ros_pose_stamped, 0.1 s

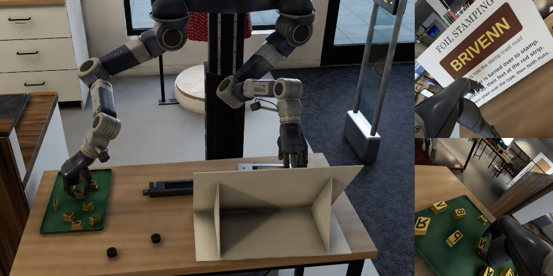R 432 -518 27, 0 0 -100, 26 -97 0, 10, tips 15 29 124, 16 64 125, 7 44 66, -10 40 59, -21 39 53. L 472 116 110, 0 -1 -100, -100 0 0, 96, tips 15 12 123, 21 -106 124, 4 -106 125, -13 -107 122, -28 -104 102. Base. Camera 1561 -200 927, -84 6 -54, 8 100 -1
right_pose: {position: {x: 0.4322, y: -0.5175, z: 0.0271}, orientation: {x: 0.991, y: 0.131, z: 0.001, w: 0.001}}
right_gripper: {position: 0.0095}
right_thumb: {thumb_x: 0.0152, thumb_y: 0.0294, thumb_z: 0.1239}
right_index: {index_x: 0.0159, index_y: 0.0642, index_z: 0.1251}
right_middle: {middle_x: 0.0069, middle_y: 0.0437, middle_z: 0.0659}
right_ring: {ring_x: -0.0098, ring_y: 0.0403, ring_z: 0.0585}
right_little: {little_x: -0.0212, little_y: 0.0394, little_z: 0.0534}
left_pose: {position: {x: 0.4722, y: 0.1159, z: 0.1102}, orientation: {x: 0.707, y: -0.708, z: 0.002, w: 0.003}}
left_gripper: {position: 0.0960}
left_thumb: {thumb_x: 0.0151, thumb_y: 0.0120, thumb_z: 0.1231}
left_index: {index_x: 0.0211, index_y: -0.1057, index_z: 0.1242}
left_middle: {middle_x: 0.0040, middle_y: -0.1062, middle_z: 0.1253}
left_ring: {ring_x: -0.0125, ring_y: -0.1069, ring_z: 0.1215}
left_little: {little_x: -0.0281, little_y: -0.1044, little_z: 0.1022}
base: {forward: 0.0000, left: 0.0000, turn_left: 0.000}

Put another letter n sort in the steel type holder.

right_pose: {position: {x: 0.4323, y: -0.5175, z: 0.0450}, orientation: {x: 0.991, y: 0.131, z: 0.001, w: 0.001}}
right_gripper: {position: 0.0000}
right_thumb: {thumb_x: 0.0162, thumb_y: 0.0429, thumb_z: 0.1199}
right_index: {index_x: 0.0176, index_y: 0.0516, index_z: 0.1211}
right_middle: {middle_x: 0.0069, middle_y: 0.0437, middle_z: 0.0637}
right_ring: {ring_x: -0.0099, ring_y: 0.0408, ring_z: 0.0580}
right_little: {little_x: -0.0211, little_y: 0.0404, little_z: 0.0520}
left_pose: {position: {x: 0.4722, y: 0.1160, z: 0.1102}, orientation: {x: 0.707, y: -0.708, z: 0.002, w: 0.003}}
